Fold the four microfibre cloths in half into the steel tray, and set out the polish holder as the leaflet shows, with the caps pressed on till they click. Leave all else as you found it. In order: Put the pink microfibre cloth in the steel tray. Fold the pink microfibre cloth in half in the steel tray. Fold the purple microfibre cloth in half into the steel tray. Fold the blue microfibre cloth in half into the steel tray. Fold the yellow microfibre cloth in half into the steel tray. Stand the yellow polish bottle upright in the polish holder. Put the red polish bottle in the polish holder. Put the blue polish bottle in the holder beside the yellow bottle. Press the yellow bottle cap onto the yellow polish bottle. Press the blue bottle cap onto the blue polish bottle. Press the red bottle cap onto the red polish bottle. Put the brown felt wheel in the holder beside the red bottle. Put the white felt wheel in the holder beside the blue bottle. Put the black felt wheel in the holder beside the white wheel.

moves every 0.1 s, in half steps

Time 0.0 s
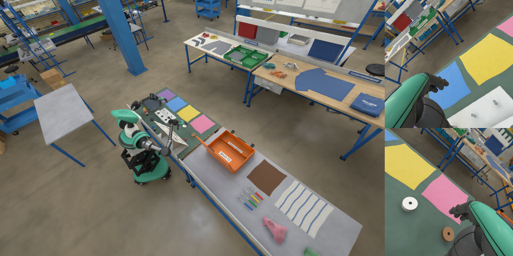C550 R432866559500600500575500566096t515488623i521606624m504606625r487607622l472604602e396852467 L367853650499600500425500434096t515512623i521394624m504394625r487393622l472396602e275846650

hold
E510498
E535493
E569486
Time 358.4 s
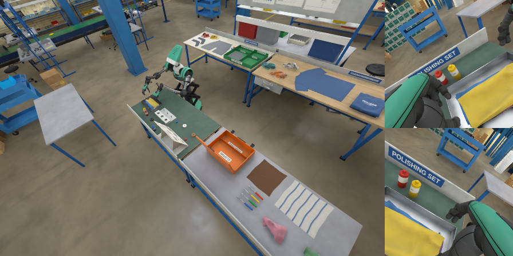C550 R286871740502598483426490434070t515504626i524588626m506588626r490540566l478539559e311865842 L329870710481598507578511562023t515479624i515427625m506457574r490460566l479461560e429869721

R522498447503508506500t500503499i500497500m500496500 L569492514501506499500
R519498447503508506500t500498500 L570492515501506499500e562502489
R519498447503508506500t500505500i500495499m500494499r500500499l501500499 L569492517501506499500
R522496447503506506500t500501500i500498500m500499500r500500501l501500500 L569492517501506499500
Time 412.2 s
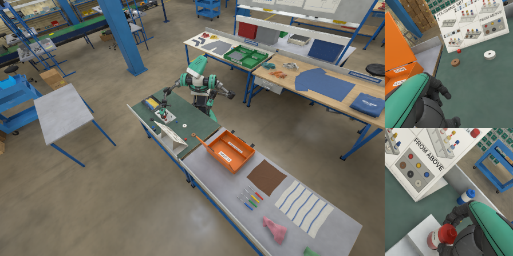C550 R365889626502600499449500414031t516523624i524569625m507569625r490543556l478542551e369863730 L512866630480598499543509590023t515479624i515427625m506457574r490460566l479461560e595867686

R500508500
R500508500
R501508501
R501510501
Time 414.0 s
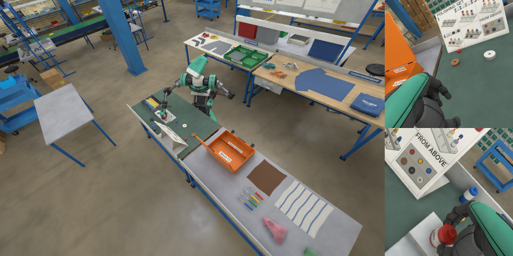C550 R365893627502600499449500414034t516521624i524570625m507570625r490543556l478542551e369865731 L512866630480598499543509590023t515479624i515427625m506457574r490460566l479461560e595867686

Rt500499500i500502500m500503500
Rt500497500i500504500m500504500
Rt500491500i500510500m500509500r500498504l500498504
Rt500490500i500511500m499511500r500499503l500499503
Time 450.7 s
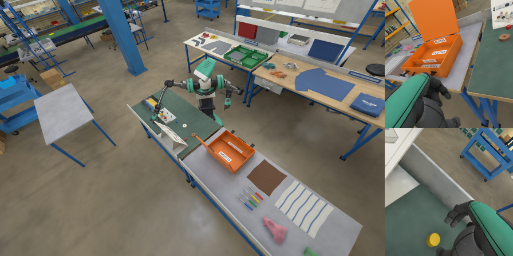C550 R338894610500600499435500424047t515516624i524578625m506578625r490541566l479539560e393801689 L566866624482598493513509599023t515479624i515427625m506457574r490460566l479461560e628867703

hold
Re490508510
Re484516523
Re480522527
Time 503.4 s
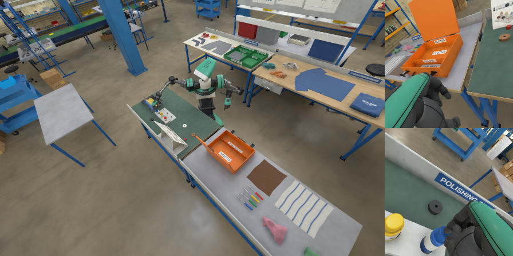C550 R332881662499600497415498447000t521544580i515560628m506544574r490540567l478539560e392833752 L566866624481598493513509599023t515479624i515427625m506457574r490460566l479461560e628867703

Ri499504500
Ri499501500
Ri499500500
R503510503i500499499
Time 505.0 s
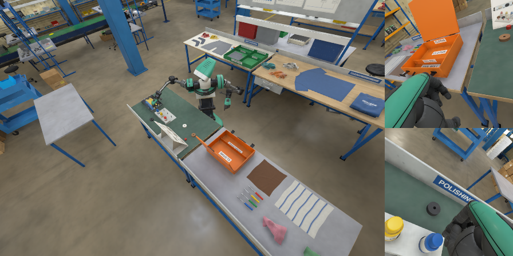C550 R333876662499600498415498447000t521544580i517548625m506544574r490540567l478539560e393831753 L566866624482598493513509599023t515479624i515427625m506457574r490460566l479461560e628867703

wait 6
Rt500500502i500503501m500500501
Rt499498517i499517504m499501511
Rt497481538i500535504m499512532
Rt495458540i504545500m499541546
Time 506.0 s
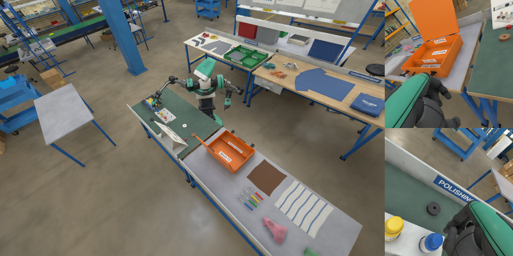C550 R333876662499600498415498447000t520542599i516565628m505545589r490540567l478539560e393831753 L566866624482598493513509599023t515479624i515427625m506457574r490460566l479461560e628867703

Rt495448525i504536498m501554538l501500500
Rt497463507i503522497m501547518
Rt499482498i504515496m501527502
Rt500493498m501512499
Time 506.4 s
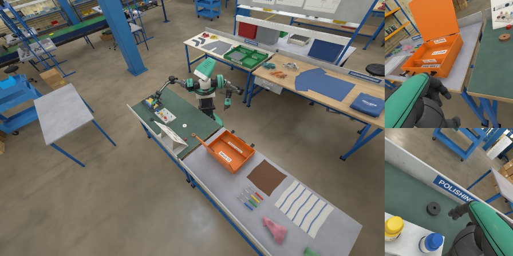C550 R333876662499600498415498447095t515491624i521601626m506601626r490540567l478539560e393831753 L566866624482598493513509599023t515479624i515427625m506457574r490460566l479461560e628867703

hold
Ri501503499
hold
hold
hold
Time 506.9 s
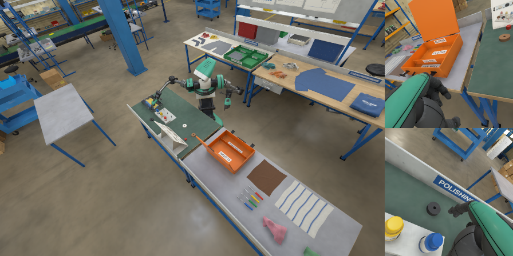C550 R333876662499600498415498447096t515488623i524606624m507607625r490540567l478539560e393831753 L566866624482598493513509599023t515479624i515427625m506457574r490460566l479461560e628867703

R500502500t500510502i500494501m500495500
R500504500t500515502i500489501m500489500
R500508500t500515501i500488501m500488500
R500512500t500511500i500493499m500488500
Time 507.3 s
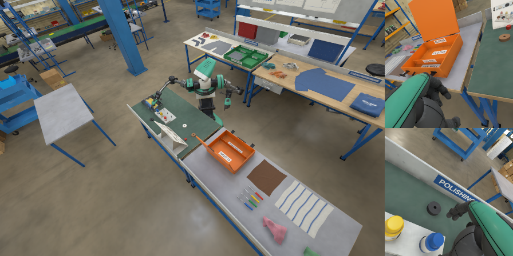C550 R333877662499600498415498447076t515503625i523593626m507595625r490540567l478539560e393831753 L566866624482598493513509599023t515479624i515427625m506457574r490460566l479461560e628867703

R500512500501500499500t500509499i500492499m500488500
R501512501t500512500i500491500m500488500
R501512501t500512500i500489500m500488500
R501514501t500504500i500489500m500490500
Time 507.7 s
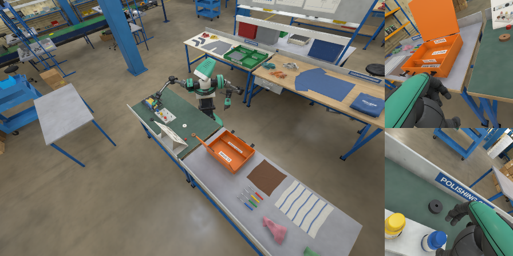C550 R333880662500600498415499447050t515516625i523581626m507580626r490540567l478539560e392831753 L566866624482598493513509599023t515479624i515427625m506457574r490460566l479461560e628867703

R500514500501502501500t500502500i500496500m500495500
R500512500t500502500i500495500m500497500
R500512500501500499500t500508499i500496499m500496499r500500499l500500499
R501512501t500501500i500497500m500499500l501500500e499508499
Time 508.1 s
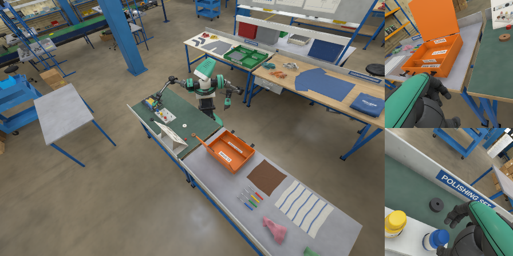C550 R333883663500600500415500447039t515520624i523575625m507574625r490540566l478539559e392831752 L566866624482598493513509599023t515479624i515427625m506457574r490460566l479461560e628867703

R501512501t500506499i500496499m500496499
R501512501t500498500i500501500m500501500
R500508500
R500504500
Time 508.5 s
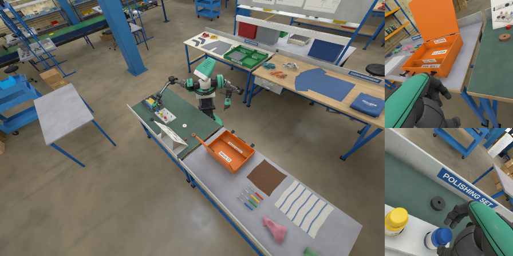C550 R334885663500600500415500447040t515520624i523575625m507575625r490540566l479539559e392832752 L566866624482598493513509599023t515479624i515427625m506457574r490460566l479461560e628867703

R500502500
hold
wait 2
Rt500504500i500496500m500496500
hold
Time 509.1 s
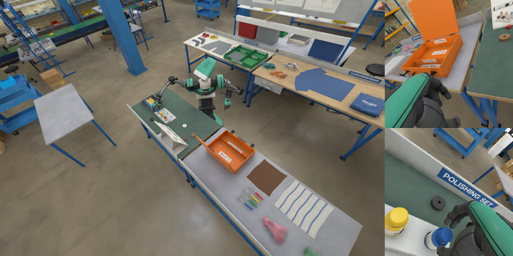C550 R334885663500600500415500447038t515521624i523573625m507573625r490540566l479539559e392832752 L566866624482598493513509599023t515479624i515427625m506457574r490460566l479461560e628867703

Rt500504500i500496500m500495500
Rt500503500i500496500m500496500
Rt500503500i500496500m500496500
Rt500503500i500496500m500496500
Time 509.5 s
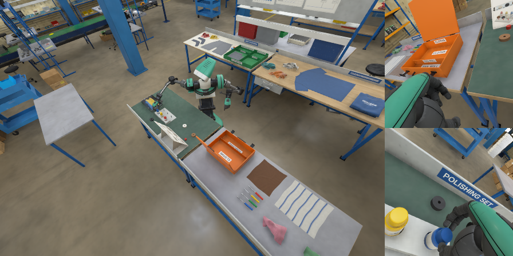C550 R334885663500600500415500447028t516525624i523568625m507568625r490540566l479539559e392832752 L566866624482598493513509599023t515479624i515427625m506457574r490460566l479461560e628867703

Rt500503500i500496500m500496500
Rt499503500i500496500m500496500
Rt499504500i500496500m500495500
Rt500499500i500498500m500495500
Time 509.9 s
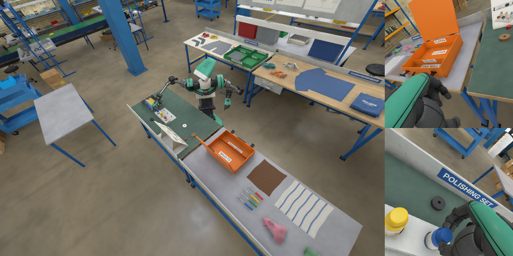C550 R334885663500600499415500447023t515526625i524565625m507564626r490540566l479539559e392832752 L566866624482598493513509599023t515479624i515427625m506457574r490460566l479461560e628867703

Rt501506499i500498499m500498499
Rt501512497i499496499m499496498r500500497l500500498
Rt501511497i500497499m500498498l501500497
Rt501511497i499496499m500496498r500500497
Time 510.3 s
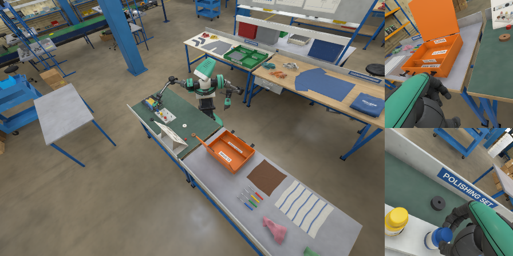C550 R334885663500600500415500447022t516528624i524565625m506564625r490540563l479539557e392832752 L566866624482598493513509599023t515479624i515427625m506457574r490460566l479461560e628867703

Ri499495498r500500497l501501497
Rt500511498i499493498m500494498r500500497
Rr500500497l500500498
Rr500501497l500500498
hold
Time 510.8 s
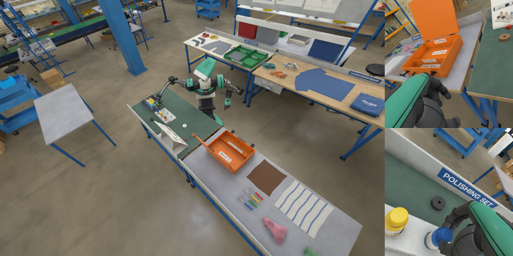C550 R334885663500600500415500447021t515528624i524564625m507563625r490540560l479539554e392832752 L566866624482598493513509599023t515479624i515427625m506457574r490460566l479461560e628867703

hold
Ri499495499r500501498l500501498
hold
R500496500
R500492500t501511497r500501499l500501499
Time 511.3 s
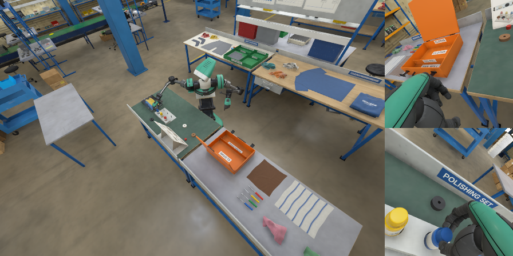C550 R334885663500600500415500447021t515528624i524565625m507564625r490541557l478541551e392832752 L566866624482598493513509599023t515479624i515427625m506457574r490460566l479461560e628867703

R500492500
R500492500
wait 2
R501498501t501512497i499493498r499501499
Rt501514496m499493498
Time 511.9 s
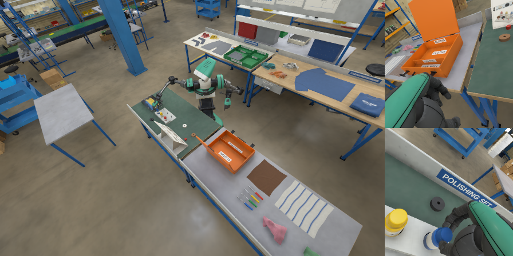C550 R334884663500600500415500447021t515528624i524564625m507564625r490543556l478541551e392832752 L565866624482598493513509599023t515479624i515427625m506457574r490460566l479461560e628867703

Rt502516495i499491497m499492497
R500502500
R500504500t501517495i498490497m500491496
R500506500m500492497
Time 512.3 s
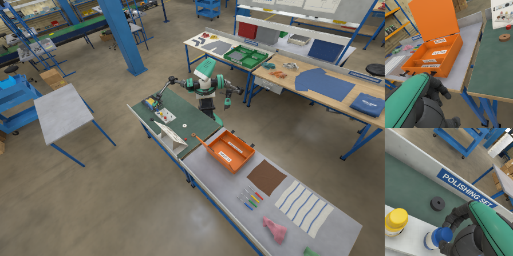C550 R334884663500600499415500447020t516528624i524564625m506563625r490543556l478541551e392832752 L566866624482598493513509599023t515479624i515427625m506457574r490460566l479461560e628867703

R500506500
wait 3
Rt500508498i499495499m500496499
Rt501500500i500499500m500499500
Rt500499500i500501500m500501500
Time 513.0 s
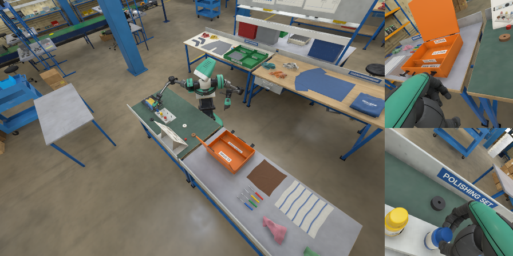C550 R334885663500600499415500447022t516527624i524565625m506563625r490543556l478541551e392832752 L566866624482598493513509599023t515479624i515427625m506457574r490460566l479461560e628867703

Rt500499500i500502500m500502500
Rt500499500i500502500m500503500
R500500500t500498500i500503500m500503500
Rt499492500i500508500m500509500r500499504l500500502
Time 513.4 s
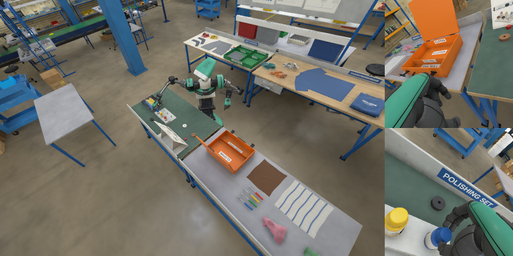C550 R334885663500600499415500447028t516525624i524568625m506567625r490543556l478541551e392832752 L566866624482598493513509599023t515479624i515427625m506457574r490460566l479461560e628867703

Rt499491500i500510500m500511500l500499503
Rr500498507l501498506
Rl501499503
Rr500501503
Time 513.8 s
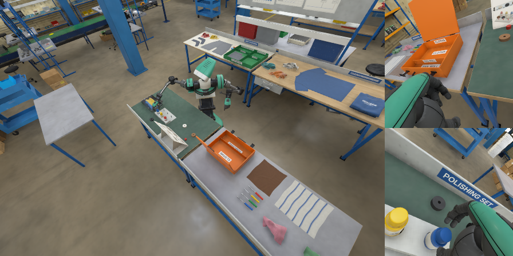C550 R334885663500600500415500447046t515517624i524577625m506577625r490541563l479540556e392832752 L566866624482598493513509599023t515479624i515427625m506457574r490460566l479461560e628867703

Rr500500502l500500502
R500496500r500500502
R500492500
R500484500r500500501l500500502
R501476501r500499501
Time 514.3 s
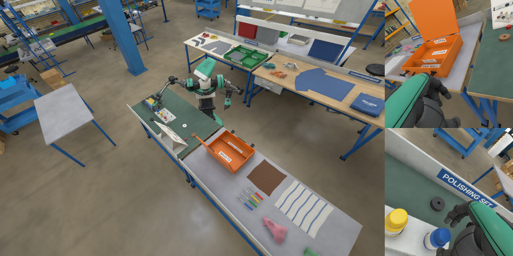C550 R334884663500600500415500447046t515516624i524577625m506577625r490541565l478540558e392832752 L566866624482598493513509599023t515479624i515427625m506457574r490460566l479461560e628867703

R501470501l501500501
R500468500
R500464500
R500464500
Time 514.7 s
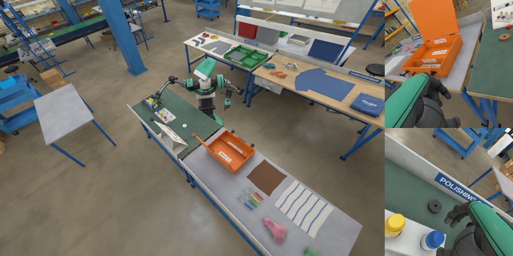C550 R334877663500600500415500447046t515516624i524577625m506577625r490540566l479540559e392831752 L566866624482598493513509599023t515479624i515427625m506457574r490460566l479461560e628867703

R500472500e497502494
hold
hold
hold
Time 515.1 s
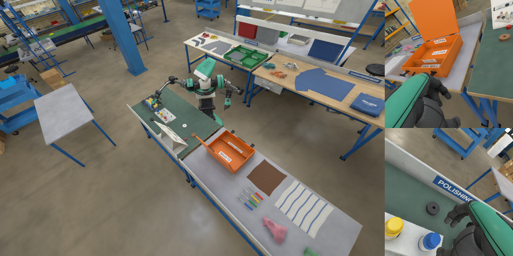C550 R334873663500600500415500447046t515516624i524577625m506577625r490540566l479540559e392831752 L566866624482598493513509599023t515479624i515427625m506457574r490460566l479461560e628867703

R507498498t500501500i500499500m500499500
R514498494501498501500
R526498487501494501500
R538496481500492500500
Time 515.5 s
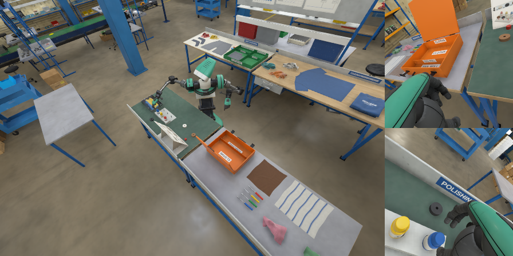C550 R338873661500600500416500445044t515517624i524576625m506576625r490540566l479540559e392831752 L566866624482598493513509599023t515479624i515427625m506457574r490460566l479461560e628867703

R543496478500490500500
R543496478500490500500
R545498476500490500500
R545498476500490500500
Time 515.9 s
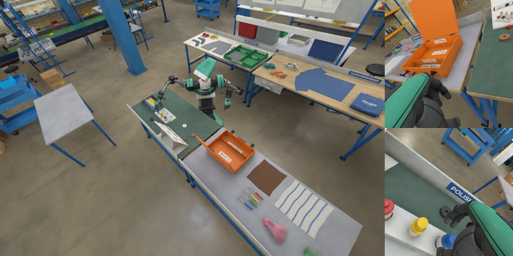C550 R347872656499600500421500439044t515517624i524576625m506576625r490540566l479540559e392830752 L566866624482598493513509599023t515479624i515427625m506457574r490460566l479461560e628867703

R545498476500490500500e496506493
R543498475501490499500
R542498473500490497500
R542498473499490499500
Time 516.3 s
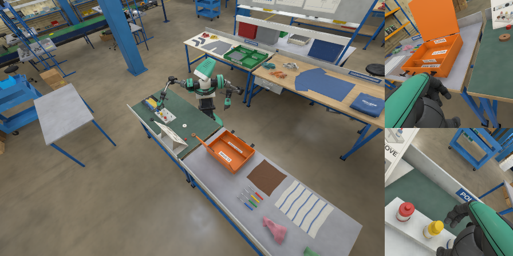C550 R356872650500600500425500433044t515517624i524576625m506576625r490540566l479540559e391831750 L566866624482598493513509599023t515479624i515427625m506457574r490460566l479461560e628867703

R540498472500490500500
R540498472500490500500
R537498469500490500500
R536498468500490500500
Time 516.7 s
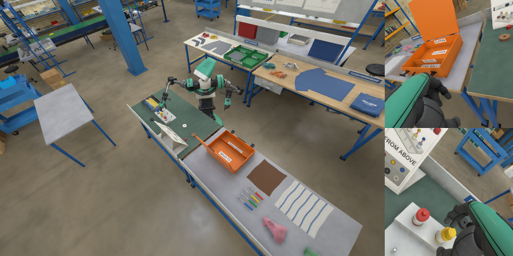C550 R365872644500600500431500428044t515517624i524576625m506576625r490540566l479540559e389830747 L566866624482598493513509599023t515479624i515427625m506457574r490460566l479461560e628867703

R534500466500490500500
R534500466500490500500
R533500465500490500500e486508471
R532500464500488500500
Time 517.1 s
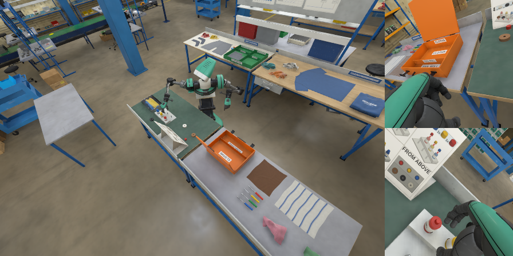C550 R372872636499600500436500423044t515517624i524576625m506576625r490540566l479540559e387830741 L566866624482598493513509599023t515479624i515427625m506457574r490460566l479461560e628867703

R532500464500488500500
R532500464500488500500
R532502464500488500500
R533502462499488499500
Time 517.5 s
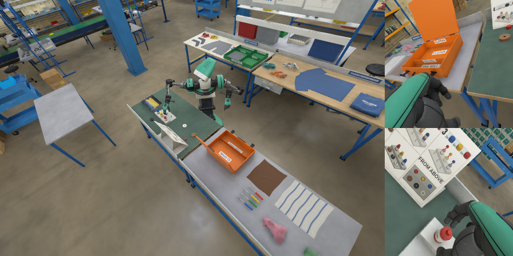C550 R379872628499600501444500417044t515517624i524576625m506576625r490540566l479540559e384831734 L566866624482598493513509599023t515479624i515427625m506457574r490460566l479461560e628867703

R533502462499490499500
R531502461500490500500
R530502462500488500500
R532502464500488500500
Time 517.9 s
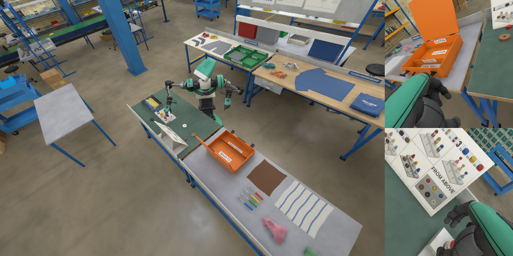C550 R386873620500600501451500413044t515517624i524576625m506576625r490540566l479540559e382831726 L566866624482598493513509599023t515479624i515427625m506457574r490460566l479461560e628867703

R532504464499488501500
R531504461499488501500
R531504461500488500500
R531504461500490500500
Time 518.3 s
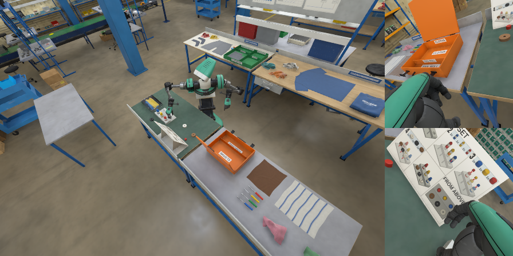C550 R393874612499600501459500409044t515517624i524576625m506576625r490540566l479540559e381832718 L566866624482598493513509599023t515479624i515427625m506457574r490460566l479461560e628867703

R530504462499490499500
R532504464499488499500
R532504464500488500500
R531504461500488500500
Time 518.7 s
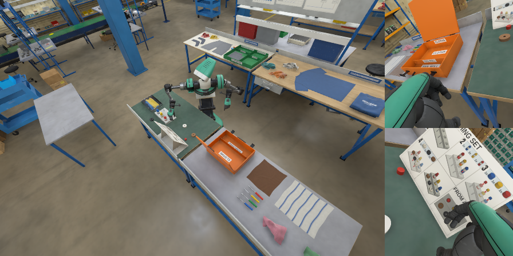C550 R400875604500600501466500406044t515517624i524576625m506576625r490540566l479540559e381833709 L566866624482598493513509599023t515479624i515427625m506457574r490460566l479461560e628867703

R531506461500488500500
R530506462499488501500
R530506462499490501500
R530506462499490499500
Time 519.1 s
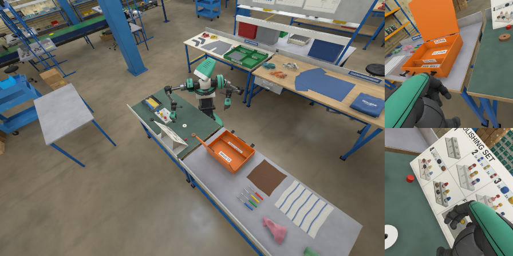C550 R407876595499600500474500403044t515517624i524576625m506576625r490540566l479540559e382834700 L566866624482598493513509599023t515479624i515427625m506457574r490460566l479461560e628867703

R530506462499488499500
R530506462500488500500
R530506462500488500500
R530506462500488500500
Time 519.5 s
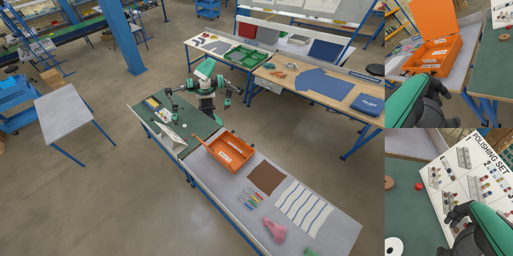C550 R413878587500600501483501401044t515517624i524576625m506576625r490540566l479540559e384836691 L566866624482598493513509599023t515479624i515427625m506457574r490460566l479461560e628867703

R530506462500490500500e512496464
R530506462497490500500e514498461
R530504460497490500500
R529508458500488500500
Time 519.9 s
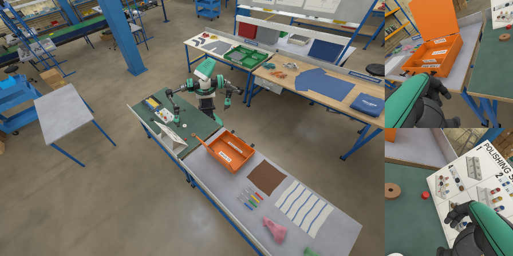C550 R420879579500600500491500400044t515517624i524576625m506576625r490540566l479540559e388836682 L566866624482598493513509599023t515479624i515427625m506457574r490460566l479461560e628867703

R530504454500490500500
R530506451500490500500
R531508450499490501500
R531508447497490500500
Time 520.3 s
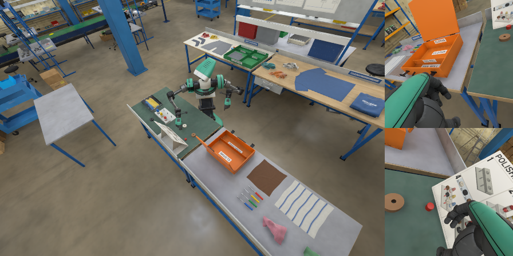C550 R426881568499600500499500400044t515517624i524576625m506576625r490540566l479540559e394837672 L566866624482598493513509599023t515479624i515427625m506457574r490460566l479461560e628867703

R530510445499490499500
R528510447500490500500
R525510450499490501500
R524510451497490500500
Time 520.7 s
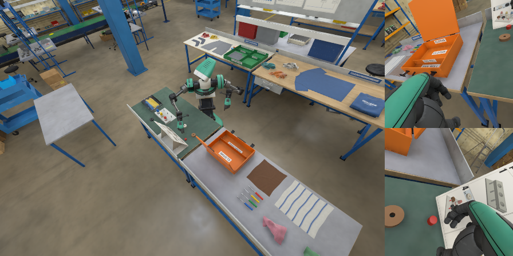C550 R432884557499600500507501400044t515517624i524576625m506576625r490540566l479540559e402839662 L566866624482598493513509599023t515479624i515427625m506457574r490460566l479461560e628867703

R521512454499490499500e540498461
R519514457500490500500
R514514461499490501500
R512518467497490500500
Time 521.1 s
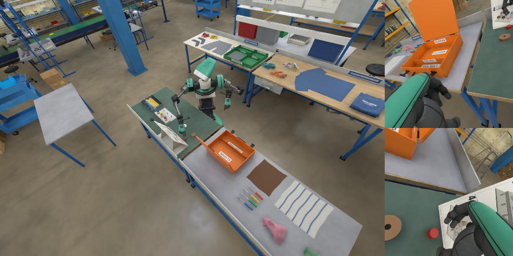C550 R436887548499600501514501401044t515517624i524576625m506576625r490540566l479540559e411840654 L566866624482598493513509599023t515479624i515427625m506457574r490460566l479461560e628867703

R508518474497490500500
R504520482500490500500
R500528489
R498534493
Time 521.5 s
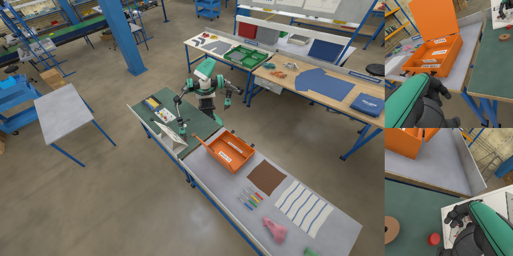C550 R437892544500600500520501402044t515517624i524576625m506576625r490540566l479540559e417842650 L566866624482598493513509599023t515479624i515427625m506457574r490460566l479461560e628867703

R497530497
R499520499
R499510499
R500504500
